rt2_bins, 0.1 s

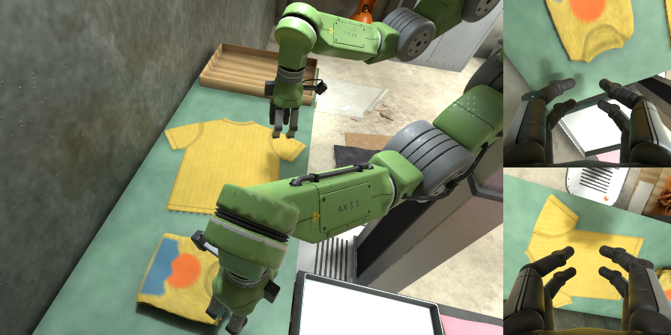R 377 31 969, -1 0 -100, -31 95 0, 36, tips 18 -26 147, 18 26 146, -18 26 146, -18 -26 146. L 359 464 959, -1 0 -100, -37 -93 1, 34, tips 18 25 147, 18 -25 147, -18 -25 147, -18 25 147. Base. Camera 343 601 1455, 11 -64 -76, -97 -25 7

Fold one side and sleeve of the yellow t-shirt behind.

0 127 125 124 128 128 135 182 128 128 128 128 128 128 128 128 128 128 128 128 136 125 124 127 128 120 187 128 128 128 128 128 128 128 128 128 128 128 128 128 128 128
